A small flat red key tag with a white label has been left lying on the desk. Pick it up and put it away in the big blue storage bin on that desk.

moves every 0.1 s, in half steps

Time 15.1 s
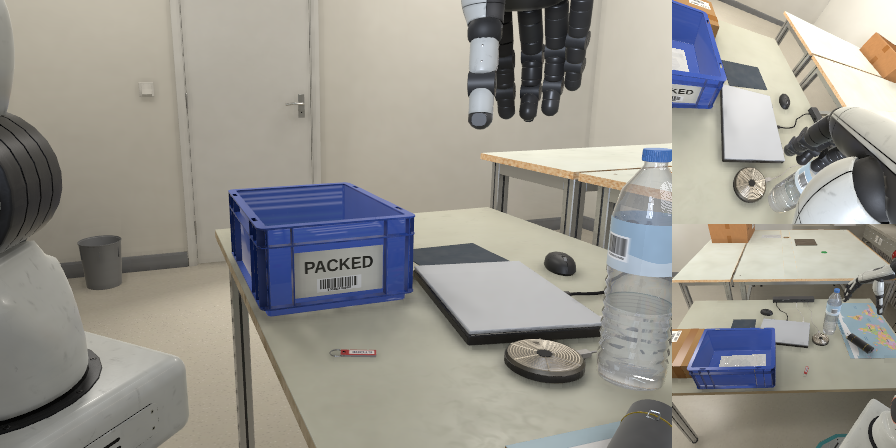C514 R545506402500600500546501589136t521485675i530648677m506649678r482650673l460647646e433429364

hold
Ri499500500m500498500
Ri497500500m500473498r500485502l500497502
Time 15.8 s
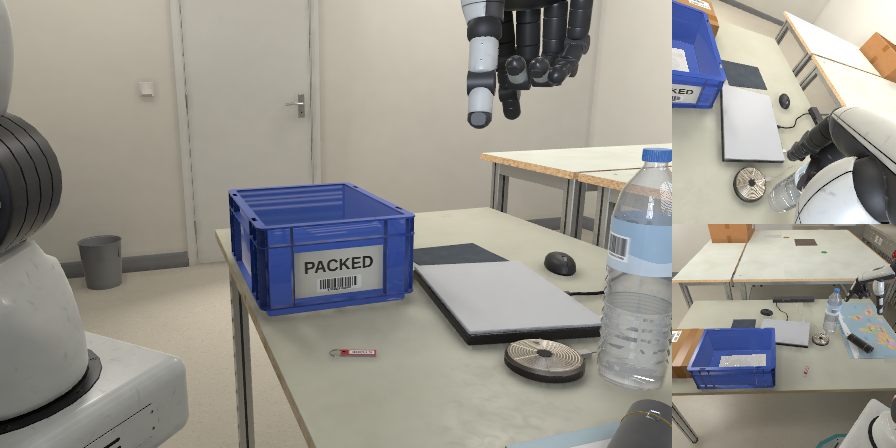C514 R545505402500600499546501589098t521484675i522644678m508564620r485558614l469558623e433429364

Rr501494465l502484451
Rm500498491r501500492l499502479
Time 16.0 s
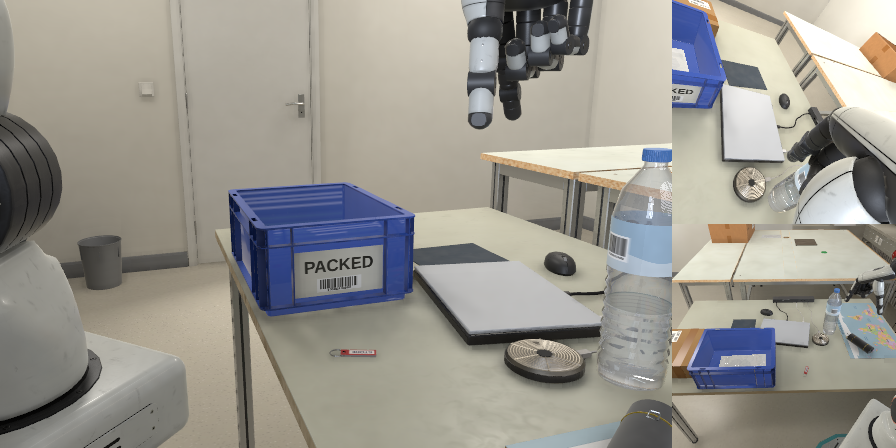C514 R545506402500600500546501589097t521484675i522643678m509562611r485557596l469554590e433429364

Ri499501500m500500494r501500498l501501494
R494506507500498500500t500506501i499496500m500500495l501501495
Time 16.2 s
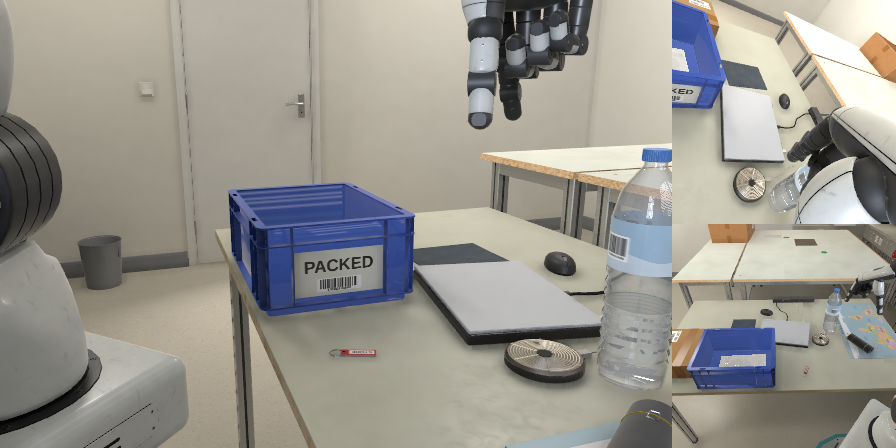C514 R545506402500600500546501589097t521484675i521644678m509562607r486557595l469555586e433429364

R489520516500496500500t500511501i500490500
R485532523500494500500t500513501i500488500
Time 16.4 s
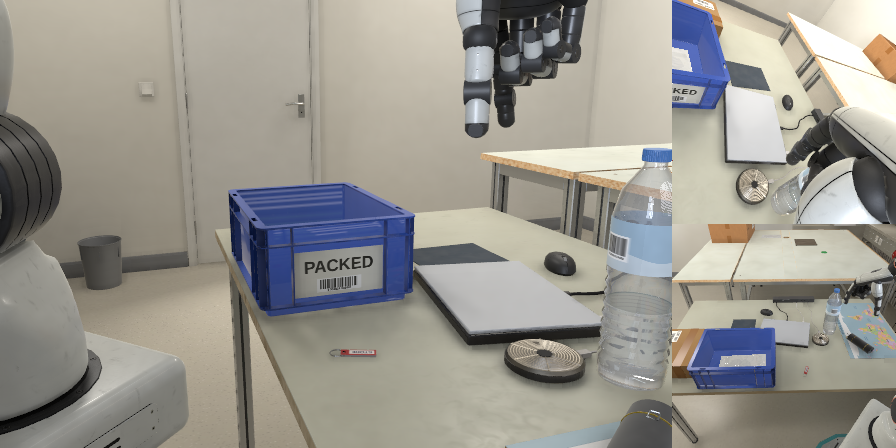C514 R544509404500600499544501590085t522493676i521635678m509562606r486557594l470555585e433429364

R482538528500492500500t500513500i500489500
R480542534500488500500t500512500i500488500
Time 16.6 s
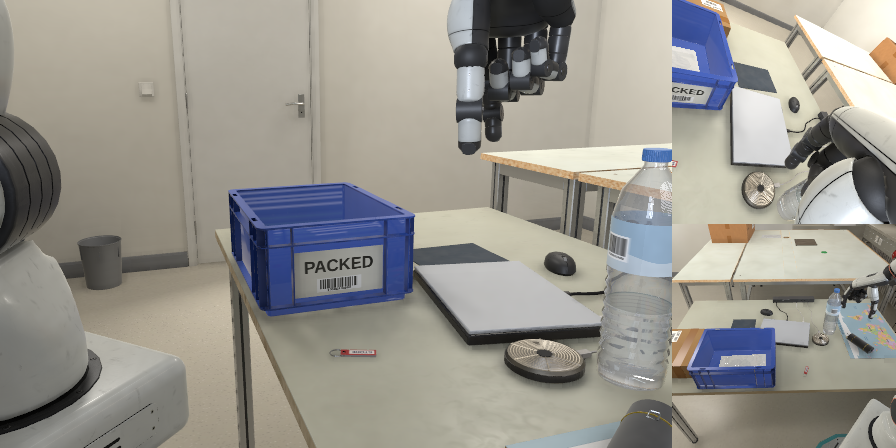C514 R542513408499600499541501591073t522501677i521629678m509562605r486557594l470555584e433429364

R477550537500486500500t500513500i500488500
R476554541502486499500t500513500i500489500
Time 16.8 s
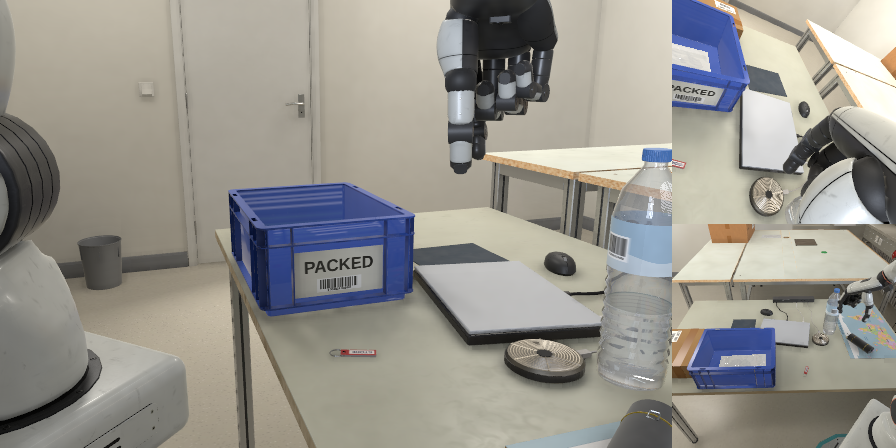C514 R540519412499600499536501593061t522509677i521620678m509562605r486557594l470555584e434429365

R474554540502484499500t500512500i500488495
R474556540502482501500t500510499i500488489
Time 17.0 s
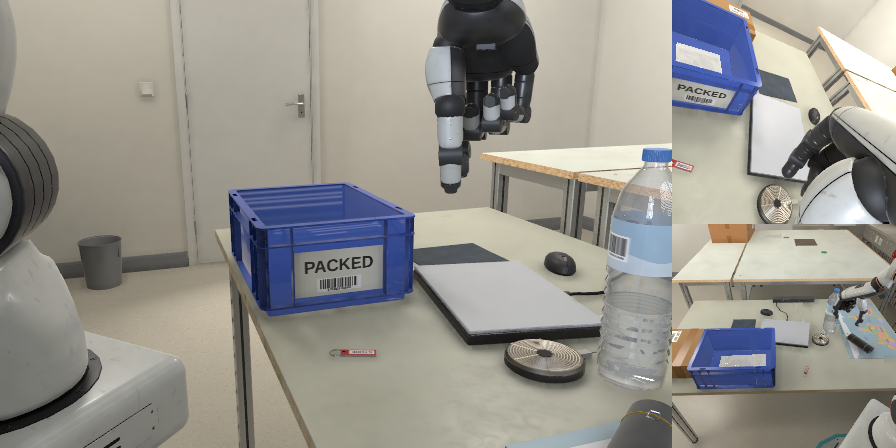C514 R537525417500600499530501596049t522516677i521612675m509562605r486557594l470555584e435429365

R474556540500482500500t500509494i501488482
R474558540500484500500t500510486i502489483
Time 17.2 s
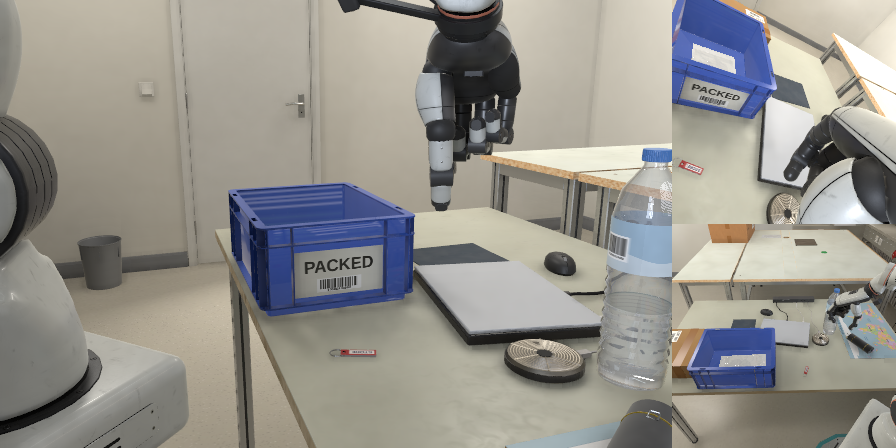C514 R534531421500600499523501597039t522523673i522603663m509562605r486557594l470555584e438430366

R476556539502484499500t500509484i502490490
R476556539502484499500t500503491i502492496
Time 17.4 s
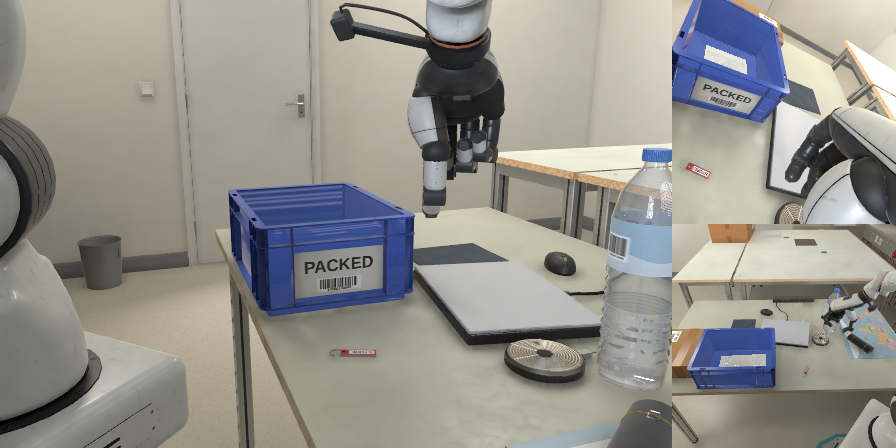C514 R532538425500600499517501599029t522529662i524597657m509562605r486557594l470555584e440430367

R474556538502486501500t501505491i500497500
R474556538502486501500t502510494i500497500
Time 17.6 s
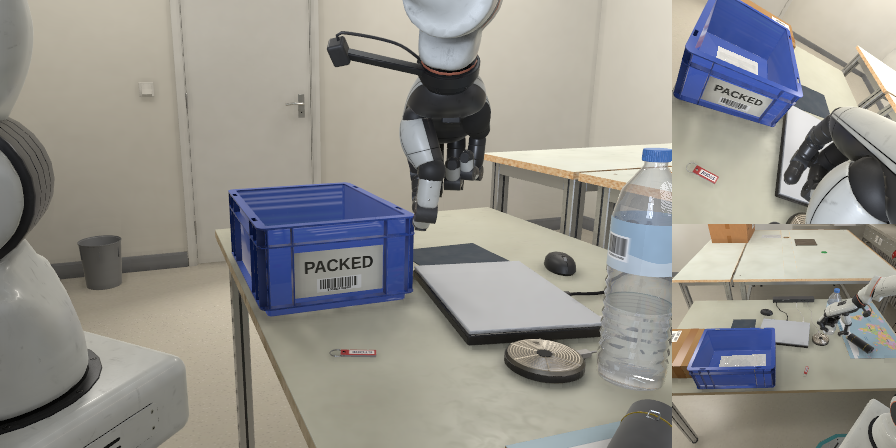C514 R529544430499600499511501599026t522531658i524595657m509562605r486557594l470555584e444431368

R476556539502488499500t500502500i500498499r500500499
R476558539502492499500t500505500i501492497m500500497r500501496l500501497
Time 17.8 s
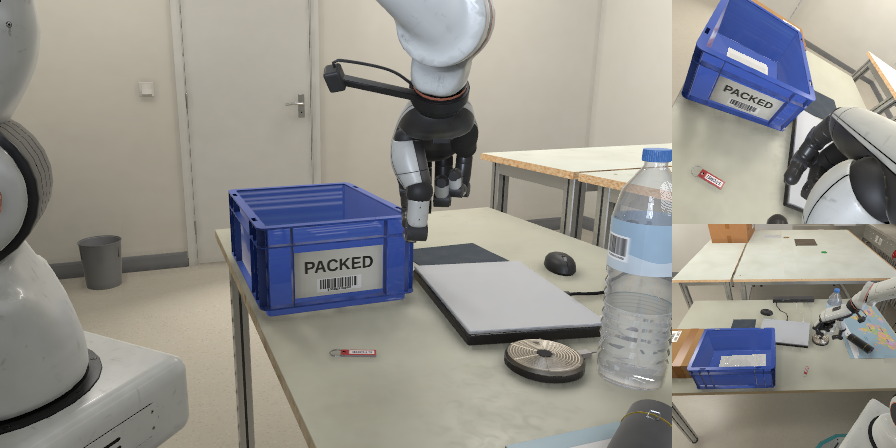C514 R527550434500600499507501600022t523534658i524594656m509562605r486557594l470555584e447431370

R477558537t500500499i500499500m500500501r500501500l501500500
R477558537m500500501r500500501l500500501
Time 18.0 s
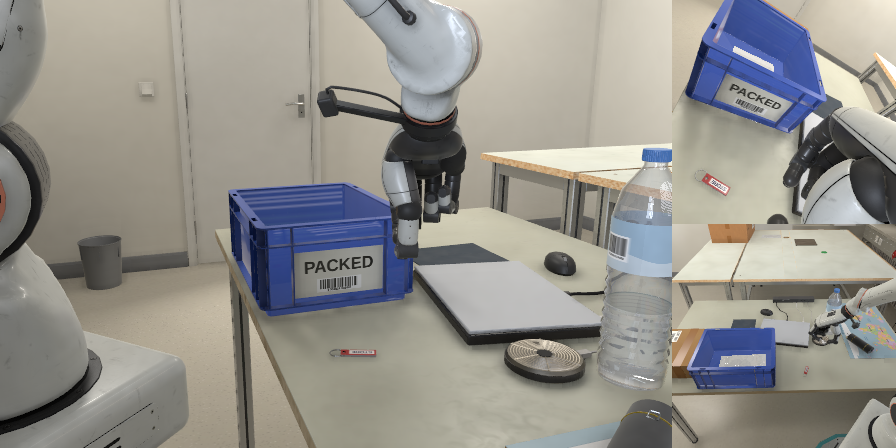C514 R524557438500600499506501600019t523536656i525592656m509561604r486557593l470556583e450432372

R475558536t501500498
R477558535t501502499i500499500l500500501
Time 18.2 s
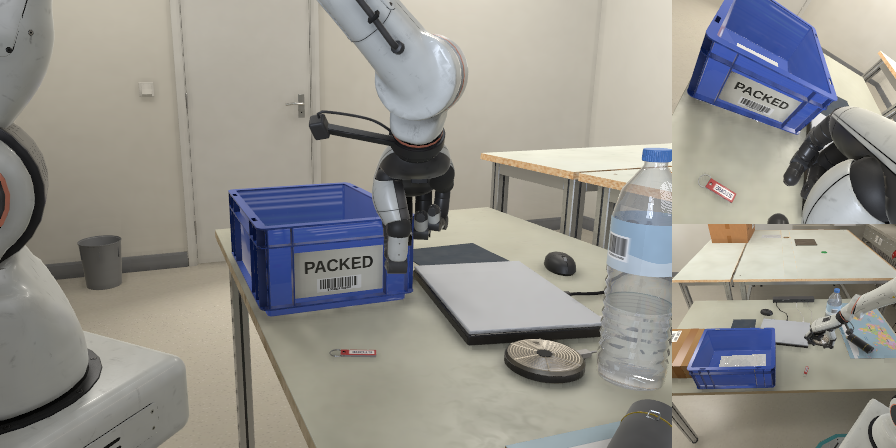C514 R522564443499600499506501600020t523536655i524593657m509562605r486557594l469556584e453433375

R478558533502500499500t501508498i501494498m500500497r500501497l501500498
R478556531t501503500i500501500m500501500r500501500l501500500
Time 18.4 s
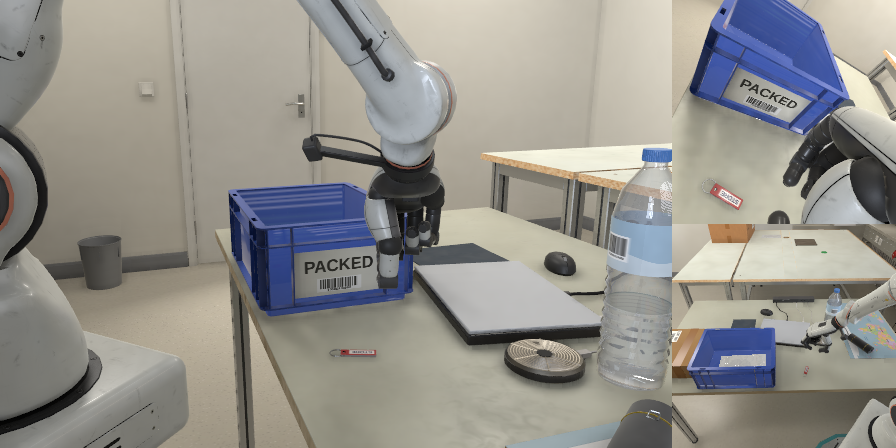C514 R519570446499600499506501600014t524540654i525590656m509561604r486557593l470556584e456435378

R480552532i500502500m500500501r500500501
R484548527
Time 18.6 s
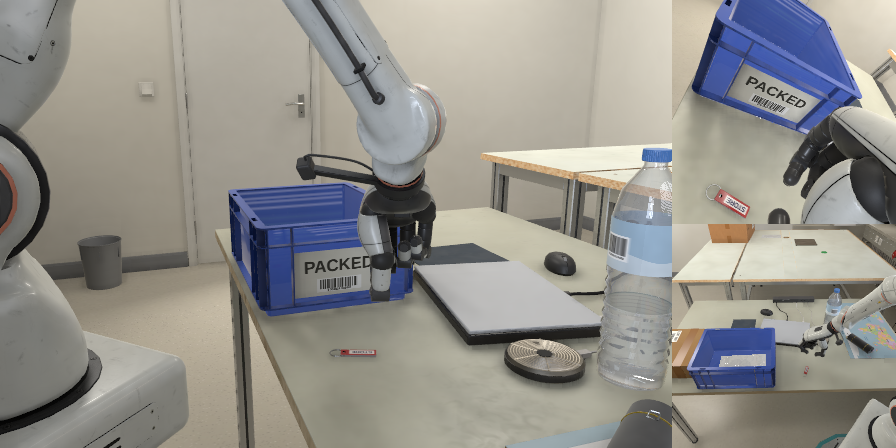C514 R517576450500600499506501600016t524540655i525593656m509562605r486557594l470556584e459436381

R488542521m500500501
R489536516
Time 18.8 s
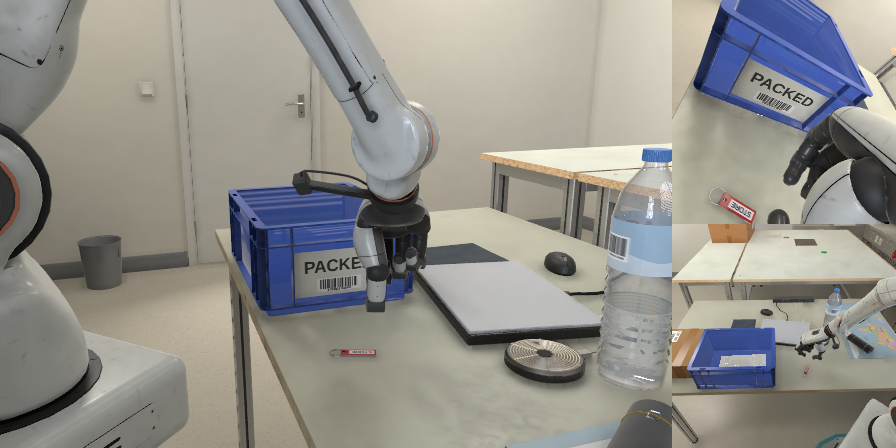C514 R516581452500600499506501600017t524540655i525594656m509562606r486557594l470556585e461438383

R490530512
R494518507
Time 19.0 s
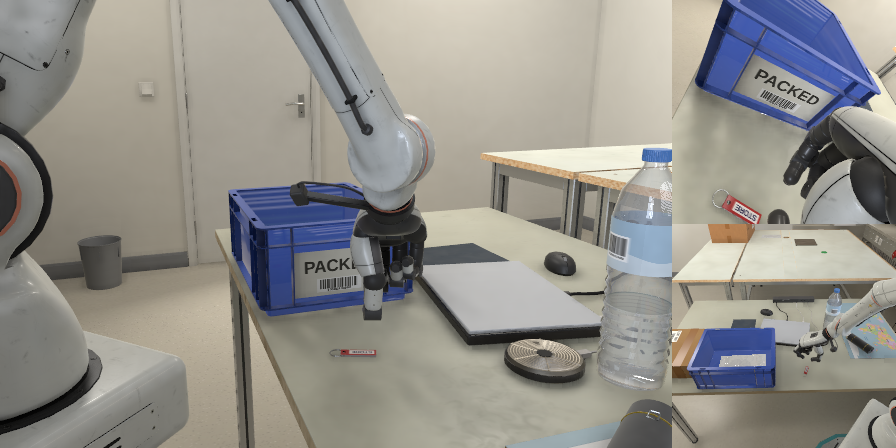C514 R515584453500600499506501600017t524540655i524594656m509562606r486557594l470556585e463439385

R497506503
hold
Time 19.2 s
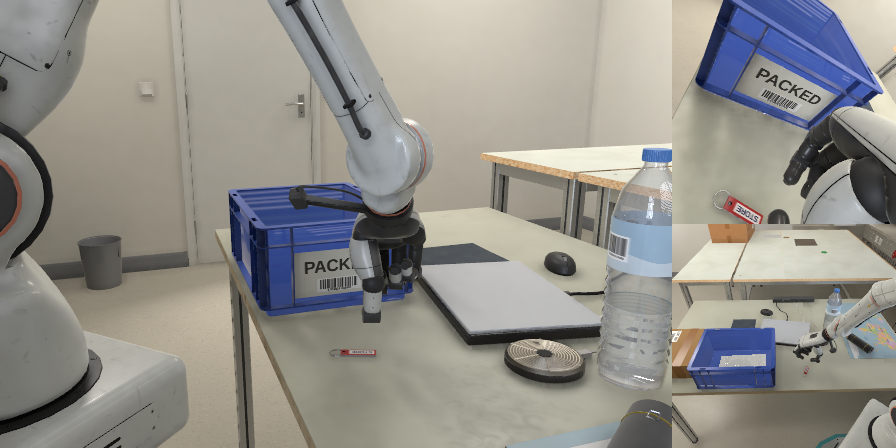C514 R515584454500600500506500600017t524540655i524594656m509562606r486557594l470556585e464440386

hold
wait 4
R499496498
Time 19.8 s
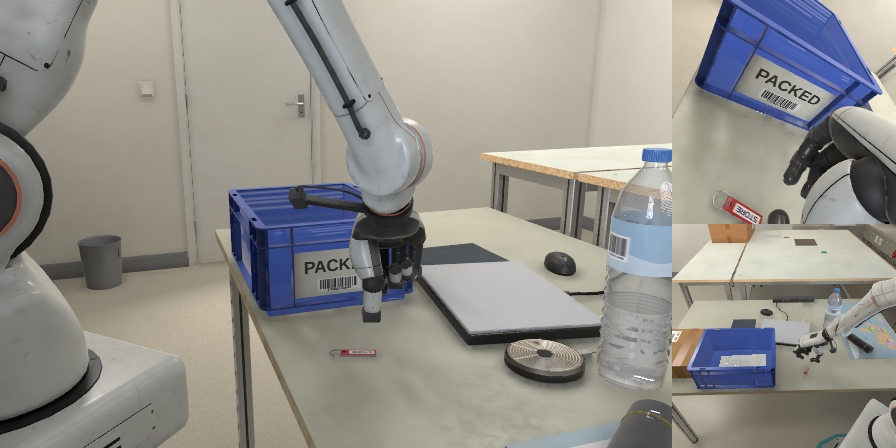C514 R515584454500600500506500600017t524540655i524594656m509562606r486557594l470556585e464440386

hold
hold
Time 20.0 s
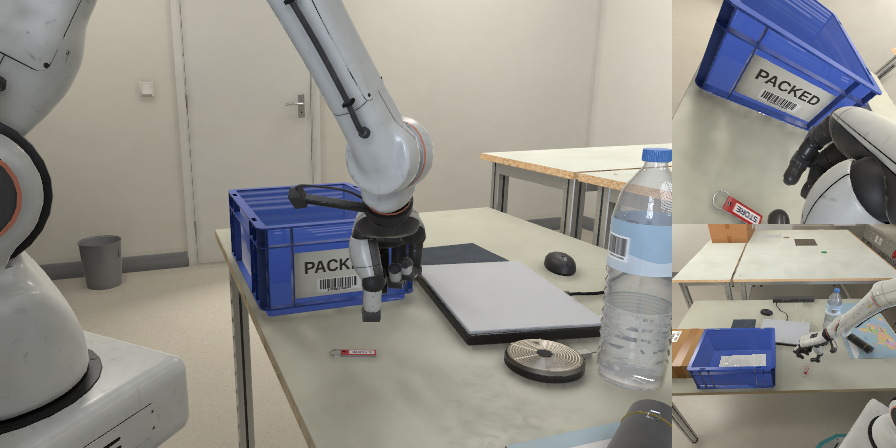C514 R515584453500600500506500600017t524540655i524594656m509562606r486557594l470556585e464439386

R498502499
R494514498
